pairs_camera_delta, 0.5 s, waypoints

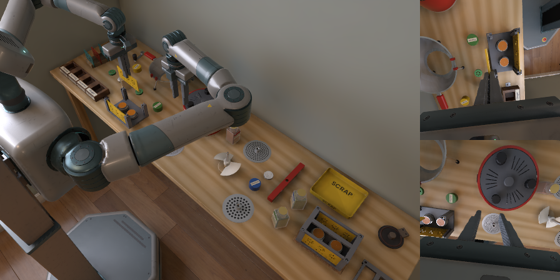R -118 -168 1336, 0 62 78, 72 54 -43, 46. L -356 -282 1433, 0 62 79, -70 56 -44, 2. Base. Camera 1117, 0 -63 -78

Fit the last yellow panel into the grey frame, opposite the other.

R: position x=+0 y=+0 z=+0 | L: position x=+15 y=+37 z=-4 rotation rx=-0.5 ry=-0.3 rz=-0.4 grip=-2 | base forward=+0 left=+0 turn_left=+0.0
